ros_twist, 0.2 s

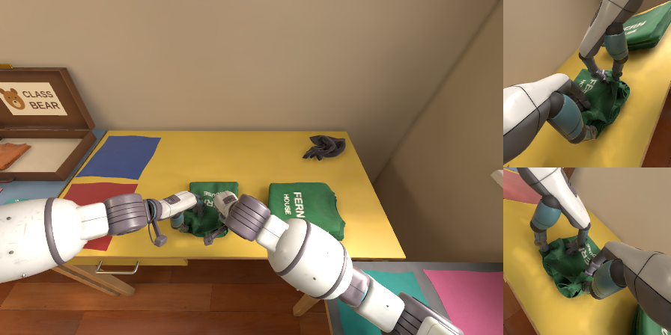R 548 83 776, 5 2 -100, 91 42 6, 0, tips 21 52 152, 32 70 155, 6 71 153. L 552 206 770, 7 -5 -100, -84 54 -8, 47, tips 21 -25 153, 30 -92 155, 6 -92 155. Base. Head 0 48. Camera 202 0 1424, 67 0 -74, 0 -100 0

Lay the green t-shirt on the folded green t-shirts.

right_twist: {linear: {x: 0.000, y: 0.000, z: 0.000}, angular: {x: 0.00, y: 0.00, z: 0.00}}
right_gripper: {position: 0.000}
right_thumb: {thumb_x: 0.000, thumb_y: 0.000, thumb_z: 0.000}
right_index: {index_x: 0.000, index_y: 0.000, index_z: 0.000}
right_middle: {middle_x: 0.000, middle_y: 0.000, middle_z: 0.000}
left_twist: {linear: {x: 0.004, y: -0.006, z: -0.035}, angular: {x: 0.00, y: 0.00, z: 0.00}}
left_gripper: {position: 0.047}
left_thumb: {thumb_x: 0.000, thumb_y: 0.000, thumb_z: 0.000}
left_index: {index_x: 0.000, index_y: 0.000, index_z: 0.000}
left_middle: {middle_x: 0.000, middle_y: 0.000, middle_z: 0.000}
cmd_vel: {linear: {x: 0.000, y: 0.000}, angular: {z: 0.00}}
head: {pan: 0.00, tilt: 0.00}
